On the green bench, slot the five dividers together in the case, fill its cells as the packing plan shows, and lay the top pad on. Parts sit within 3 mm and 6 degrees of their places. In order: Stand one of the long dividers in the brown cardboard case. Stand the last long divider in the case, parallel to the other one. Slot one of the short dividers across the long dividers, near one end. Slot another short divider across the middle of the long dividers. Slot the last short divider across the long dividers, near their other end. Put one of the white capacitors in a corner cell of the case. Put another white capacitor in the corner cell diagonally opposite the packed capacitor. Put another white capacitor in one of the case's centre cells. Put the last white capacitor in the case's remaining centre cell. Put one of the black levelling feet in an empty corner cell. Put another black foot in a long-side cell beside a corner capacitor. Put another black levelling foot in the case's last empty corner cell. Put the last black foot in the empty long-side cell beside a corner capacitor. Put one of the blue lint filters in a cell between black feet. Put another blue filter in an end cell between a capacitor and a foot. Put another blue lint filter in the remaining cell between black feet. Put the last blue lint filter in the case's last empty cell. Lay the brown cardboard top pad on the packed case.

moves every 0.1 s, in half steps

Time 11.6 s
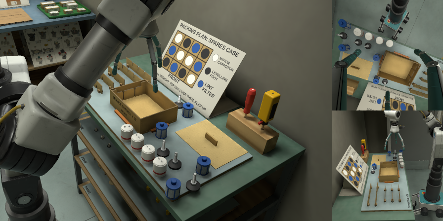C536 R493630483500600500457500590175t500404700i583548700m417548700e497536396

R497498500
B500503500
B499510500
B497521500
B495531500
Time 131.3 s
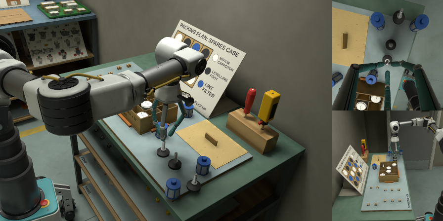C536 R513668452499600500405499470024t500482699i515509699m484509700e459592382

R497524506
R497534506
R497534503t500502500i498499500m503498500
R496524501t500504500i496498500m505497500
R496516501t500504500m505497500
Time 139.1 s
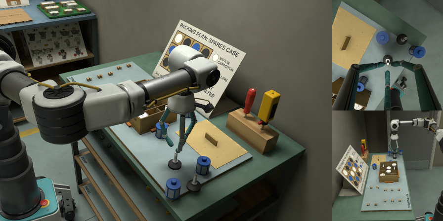C536 R523667439500600499419500441023t500482700i516509699m484509700e457595379

R496522504
R496532504
R496534501501500501500t500503500i498499500m503499500
R497526500t500505500i496498500m505497500
R497516500t500505500
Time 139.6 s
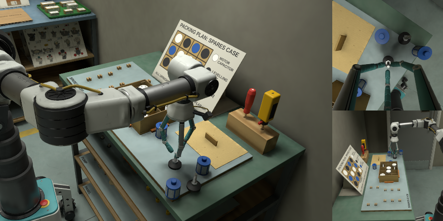C536 R523674439500600500419500441016t500486700i514508699m488507700e457596379

Rt500505500i496498500m505497500
R497502503t500505500i496498500m505497500
Rt500505500i496498500m505497500
Rt500505500i496498500m505497500
Rt500501500i499499500m501499500
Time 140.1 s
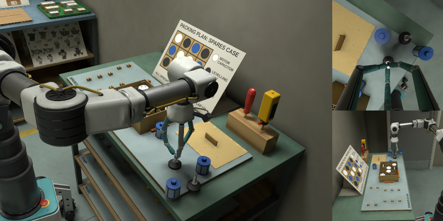C536 R523675440500600501419500441007t500492700i511506700m493504700e457597379

Rt500505498i492495497m508496497
Rt500510495i486492494m514492493
R497494500m513493494
R497468500
R496436501t500508497
R488404514
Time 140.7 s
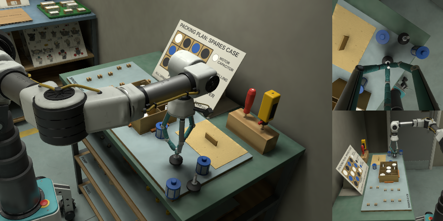C536 R523669440500600501419500442004t500493699i510506699m494503699e457596379

R478394529499498499500e501466510
R461414560499496499500
R442446584499494501500t500510496i484491493m515493493
R430474601499494501500t500511496i482490492m516492492
R427486606500494500500t500512496i482489492m517491492
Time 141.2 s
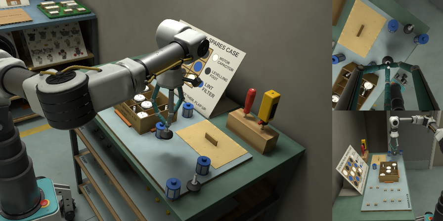C536 R513655455501600500421500439004t500493699i510506699m494503699e459589383

R427492609500494500500
R426492610501492501500e528472543
R426494610501492501500m517492493e530470551
R426494608e530468557
R426494608500494500500e533474563
